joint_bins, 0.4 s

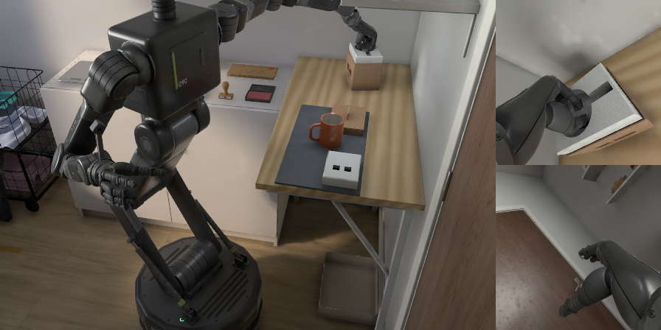R joints -31 14 46 141 35 -13 78, 319 -431 334, 94 32 10, 26 -89 38, 96, tips 15 -12 123, 21 106 124, 4 106 125, -13 107 122, -28 104 102. L joints 76 98 -97 52 109 -36 -15, 254 847 130, -3 8 -100, -80 -60 -2, 3, tips 15 -33 124, 16 -58 125, 7 -45 66, -10 -42 58, -21 -41 53. Torso joints 374. Base. Camera 925 -927 928, -47 65 -60, 82 57 -1

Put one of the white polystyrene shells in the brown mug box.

128 128 128 128 128 128 128 255 128 128 128 128 128 128 128 128 128 128 128 128 128 128 128 121 115 94 115 178 154 103 0 128 128 128 128 128 128 128 128 128 128 128 128 128 128 128 128 128 128 128
